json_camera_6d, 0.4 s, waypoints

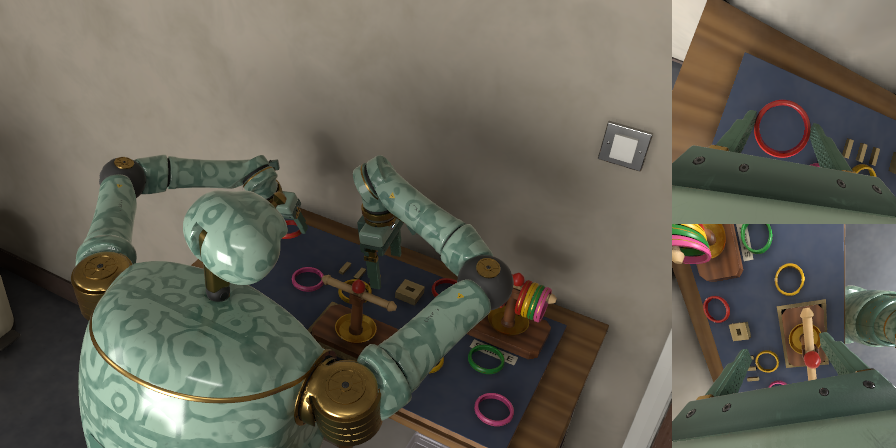R 100 85 1576, 12 80 59, -43 58 -70, 96. L -117 4 1893, 28 53 80, 91 12 -40, 75. Base. Camera 2085, 3 -79 -61
{"right": {"position": [0.100, 0.085, 1.576], "rotation": [0.896, 0.169, -0.411, -0.428, 0.577, -0.696], "gripper": 0.096}, "left": {"position": [-0.117, 0.004, 1.893], "rotation": [0.314, -0.836, 0.450, 0.907, 0.123, -0.403], "gripper": 0.075}, "base": [0.000, 0.000, 0.000]}

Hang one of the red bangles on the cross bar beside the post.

{"right": {"position": [0.177, 0.083, 1.622], "rotation": [0.945, -0.219, -0.244, -0.045, 0.650, -0.759], "gripper": 0.096}, "left": {"position": [-0.102, 0.040, 1.815], "rotation": [0.028, -0.639, 0.768, 0.889, -0.337, -0.312], "gripper": 0.070}, "base": [0.000, 0.000, 0.000]}
